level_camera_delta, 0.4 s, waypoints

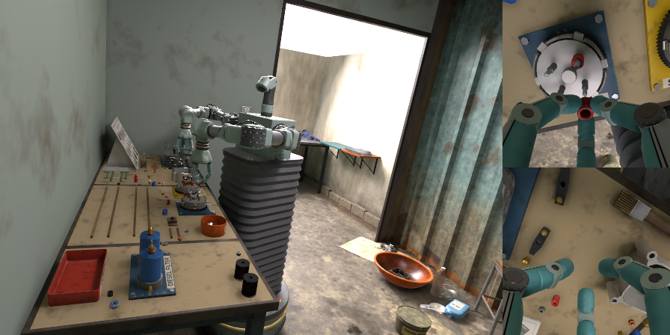R -368 417 1851, 0 100 0, 30 0 -95, 30, tips 0 -23 147, 20 11 147, -20 11 147. L -184 422 1329, 0 100 0, -56 0 83, 11, tips 0 13 146, 12 -7 146, -12 -7 146. Base. Camera 550, 3 24 97, 99 -13 0

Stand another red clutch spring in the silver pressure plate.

R500500499500500500501t500500500i500500500m501500500 L500512498500500499489t500494497i489505494m511504494 B500500500
